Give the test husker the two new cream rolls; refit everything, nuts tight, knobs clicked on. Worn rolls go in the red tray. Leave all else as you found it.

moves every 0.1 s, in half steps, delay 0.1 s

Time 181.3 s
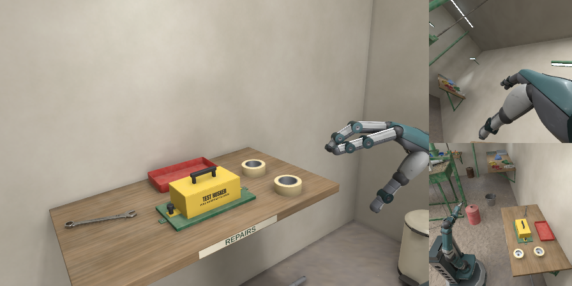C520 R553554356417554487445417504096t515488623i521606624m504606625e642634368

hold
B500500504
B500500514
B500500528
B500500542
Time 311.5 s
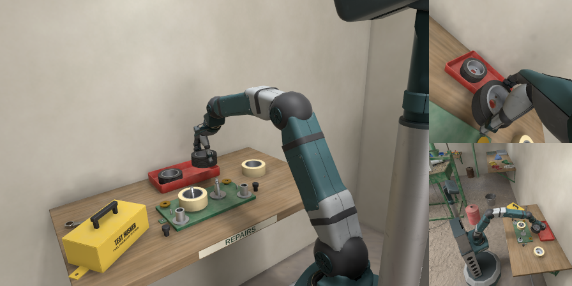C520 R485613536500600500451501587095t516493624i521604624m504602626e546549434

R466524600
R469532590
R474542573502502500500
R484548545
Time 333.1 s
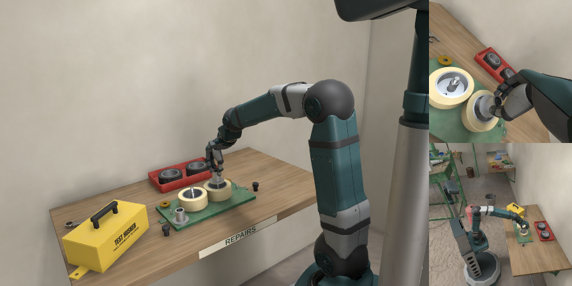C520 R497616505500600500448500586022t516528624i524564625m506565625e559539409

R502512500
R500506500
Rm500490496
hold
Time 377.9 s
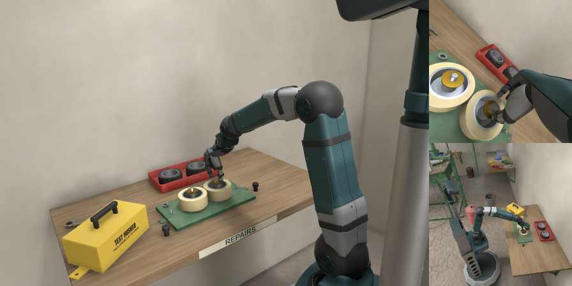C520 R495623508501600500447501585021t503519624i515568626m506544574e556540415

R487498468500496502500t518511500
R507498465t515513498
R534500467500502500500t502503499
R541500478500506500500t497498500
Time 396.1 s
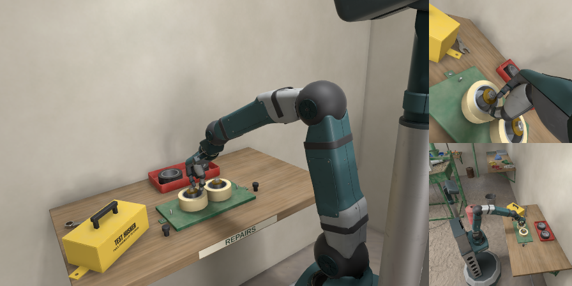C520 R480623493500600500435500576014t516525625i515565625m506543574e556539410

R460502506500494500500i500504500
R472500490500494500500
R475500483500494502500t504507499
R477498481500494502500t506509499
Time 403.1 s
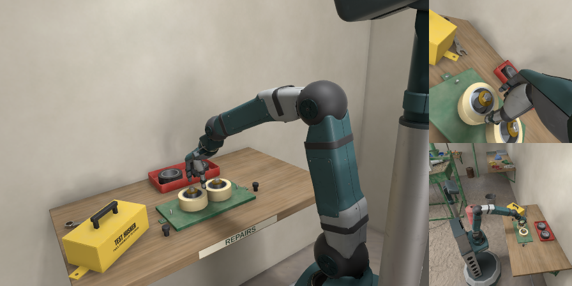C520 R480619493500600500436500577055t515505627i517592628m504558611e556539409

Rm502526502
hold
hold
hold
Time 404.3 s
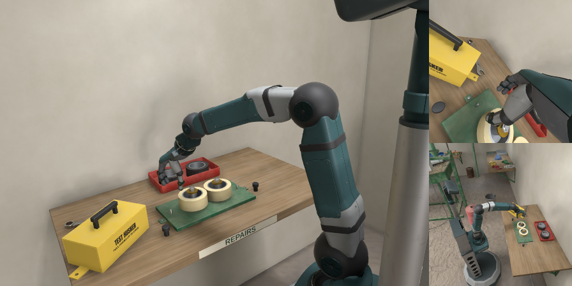C520 R460613479500600499423500564053t515514624i524581625m506583625e551540410

R407478433498482502500t500502500i500496500m500496500
R407478433498484502500t500501500i500498500m500499500
R405480433498484502500t500506499i500497499m500496499
R405484433498484502500t500502500i500498500m500499500
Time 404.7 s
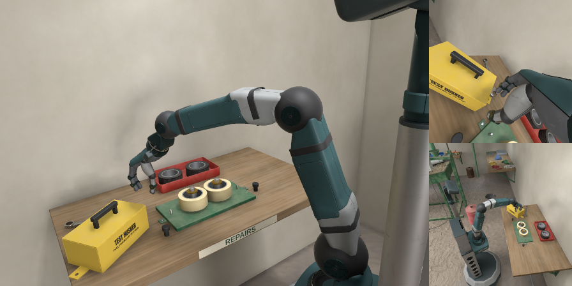C520 R440608465499600498415500552044t515517624i524576626m506576625e543542411

R412490438498486502500t500506500i500496500m500497500
R421496443498488502500t500498500i500501500m500501500
R441506456498492502500t500498500i500502500m500501500
R461512471498496502500
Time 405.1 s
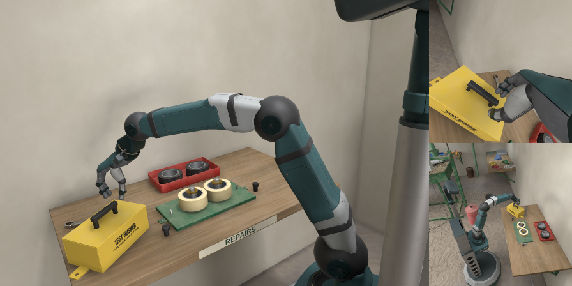C520 R422606452499600496410500543037t515522624i524573625m506574625e532546411

R482510485
hold
hold
hold
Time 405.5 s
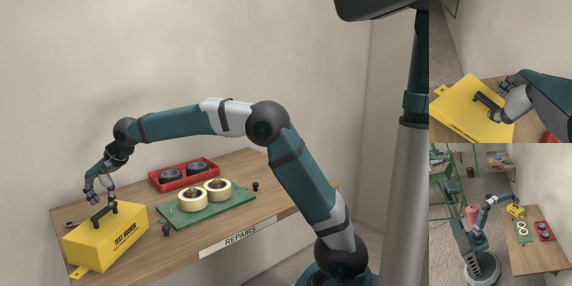C520 R417608448498600495409500541041t515519624i524575625m506575625e528548411

R500512500502498500500t500505500i500495500m500496500
R498524500
R498528500502498500500i500495500m500496500
R500528502502498500500t500504500i500495500m500496500
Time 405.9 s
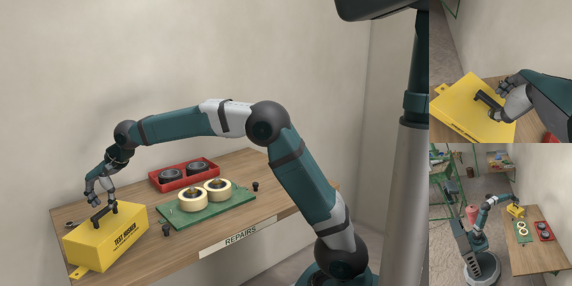C520 R416610448498600496408500540034t515522624i524571625m506572625e528548411

R500524502i500495500m500496500
R500518500t500503500i500495500m500496500
R500510500t500504500i500495500m500496500
Rt500504500i500495500m500496500
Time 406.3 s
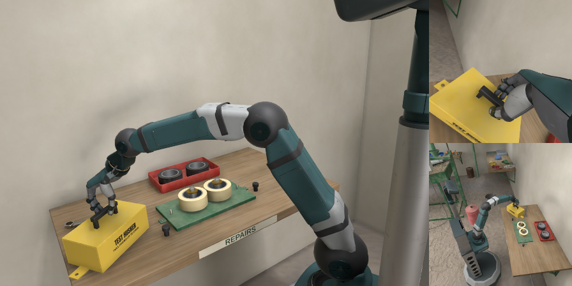C520 R416616448498600497408500539025t515526624i524565625m506568625e527549412

Rt500504500i500495500m500496500
Rt500504500i499500500m500496500
Rt500504500i500501499m500496500
Rt499504500m500496500
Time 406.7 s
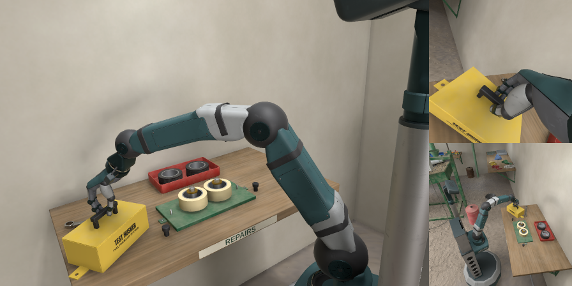C520 R416616448498600497408500539016t516531624i524562626m506563625e527549412

Rt499504500m500501500
Rt500502499m500498499
Rt501509497i499496499m500494498
Rt502515494i498492498m499490496
Rt502518494i498491498m499490496
hold
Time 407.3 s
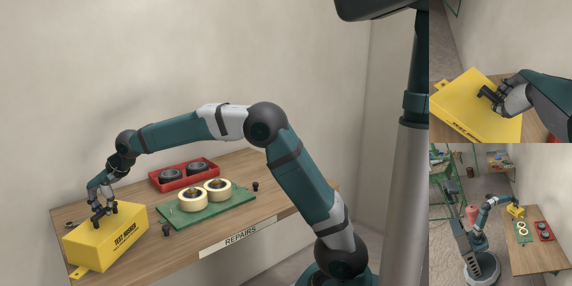C520 R416616448498600497408500539011t515535624i523561625m506561625e527549412

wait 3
R500498500
R500490500
R504476501
R513454508500502500500
R529438518500506500500
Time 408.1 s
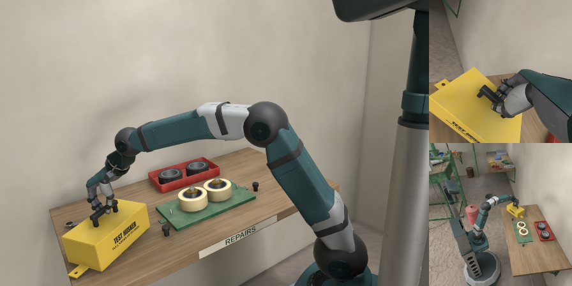C520 R417613448499600497408500539011t516535624i523562625m506561625e528548412

R545432532500508500500
R561436544500512500500
R572446548500514500500
R576456551500516500500
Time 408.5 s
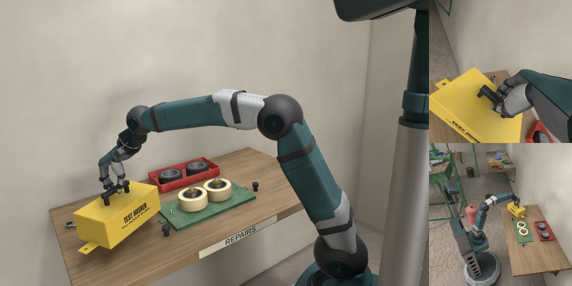C520 R427601456498600497411500546011t516535624i523561625m506561625e535545411

R577462553500516500500
R577466555500516500500
R579470555500516498500
R581472555500518498500t500516494
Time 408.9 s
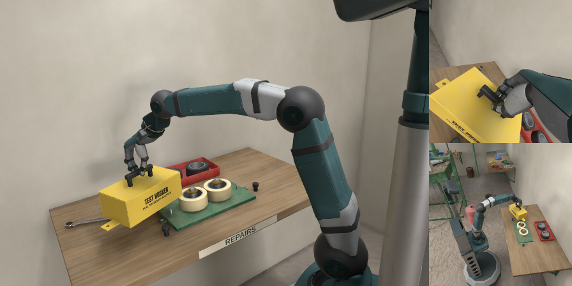C520 R443593467497600497417500556011t516535624i523562625m506561625e545541410

R581474557500518500500
R583476556500520500500
R583480556500520500500
R583482556500520500500
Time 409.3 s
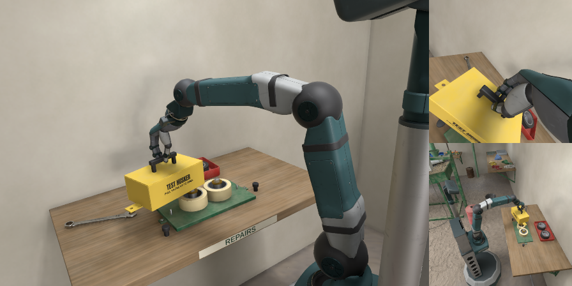C520 R460589478497600497426500568011t515535624i523561625m506561625e553539408

R583488558500520500500
R583492558500520500500
R581500555500520498500
R574506550500518500500
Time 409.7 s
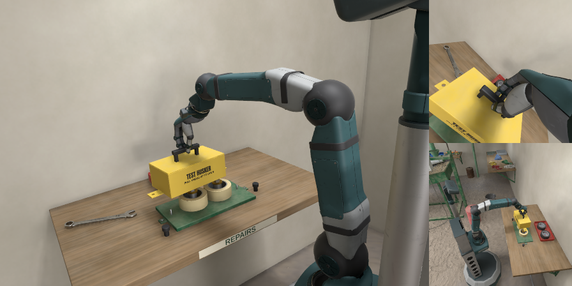C520 R477588490496600497438500578011t515535624i523561625m506561625e558538406

R556516538500514500500
R536528525500508500500
R516538514
R507540505
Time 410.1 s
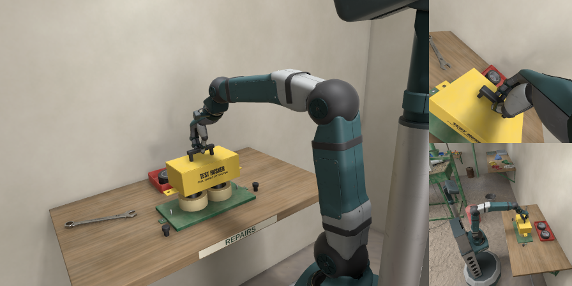C520 R486592497496600497445500584011t515535624i523561625m506561625e560538405

R502524500500500500500
R502506500
hold
hold
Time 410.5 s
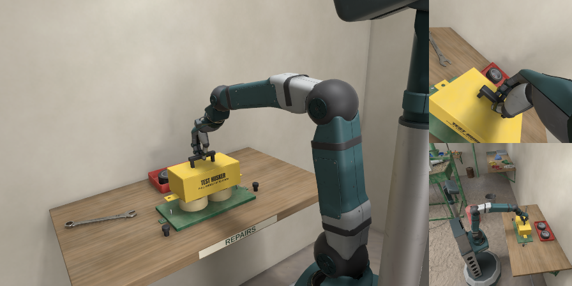C520 R487598497496600498445500584011t515535624i523561625m506561625e560538406

hold
hold
R500512498502498500500
R499528496
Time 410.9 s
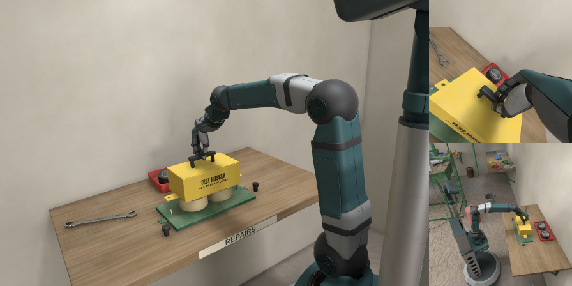C520 R486598498496600498445500584011t515535624i523561625m506561625e560538406

R499532496502498500500
R499524496
R500518498
R500512498502500502500
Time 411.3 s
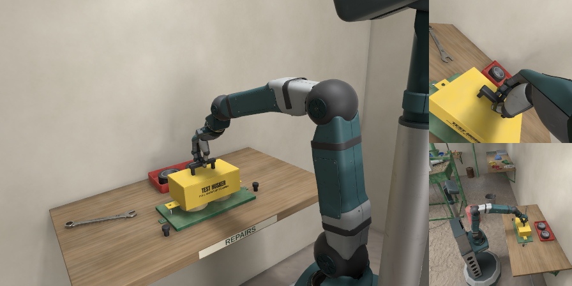C520 R486605497496600499444499583011t515535624i523561625m506561625e560538406

hold
hold
R500496500
hold
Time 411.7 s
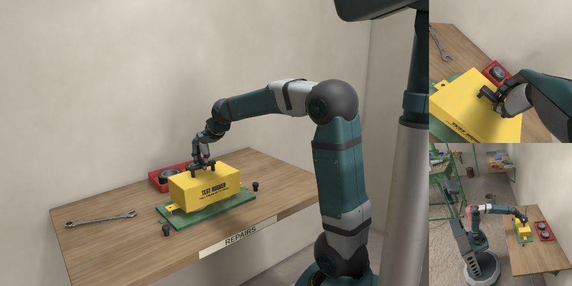C520 R486606497495600500444498583011t515535624i523561625m506561625e560538406

hold
R504496499
R504496499502500500500
hold
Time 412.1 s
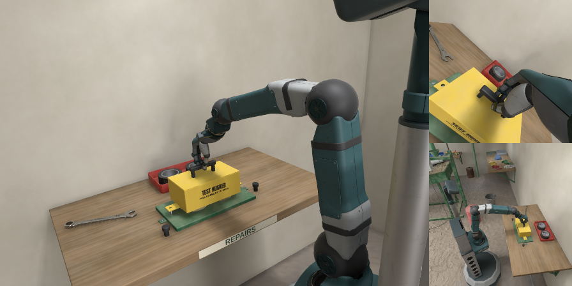C520 R486607497496600500444498583011t515535624i523561625m506561625e560538406

hold
R502500500
R502506500
R500508500
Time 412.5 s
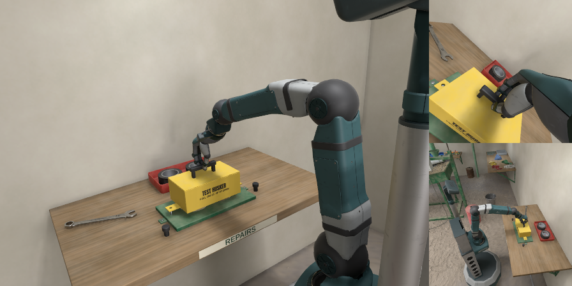C520 R487607497495600500444497583011t515535624i523561625m506561625e560538405

R500506500
R500506500
R502508500
R502508500
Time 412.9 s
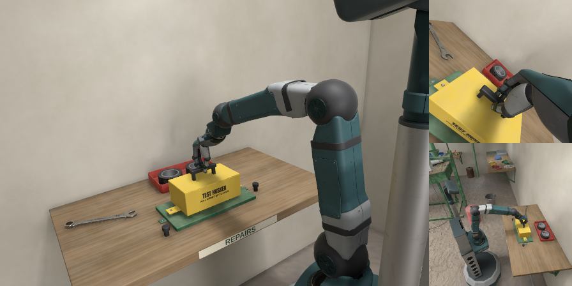C520 R486610497495600500444497583011t515535624i523561625m506561625e560538406

R500508500
R500506500
R500504498
hold
